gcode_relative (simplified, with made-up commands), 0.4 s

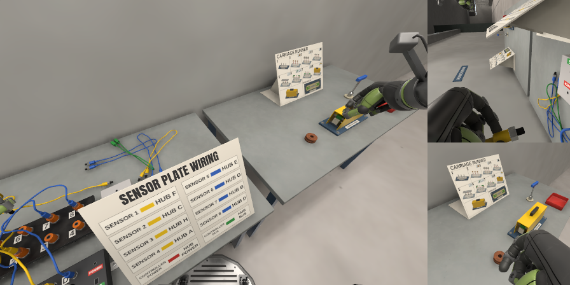R 467 -361 341, 29 37 -88, 77 -63 -1, 11, tips 17 29 106, 17 65 108, 6 44 74, -10 40 66, -22 39 60. L 249 477 253, 83 8 -56, -23 95 -21, 2, tips 18 -34 107, 19 -56 108, 7 -45 62, -10 -43 56, -22 -41 51. Base. Head 0 48. Camera 99 0 620, 67 0 -74, 0 -100 0

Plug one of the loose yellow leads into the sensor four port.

T1 G91 G1 X-0.2 Y-0.3 Z0.0
T2 G91 G1 X14.1 Y-39.6 Z-48.5 A10.4 B-5.5 C-10.2 S0.0
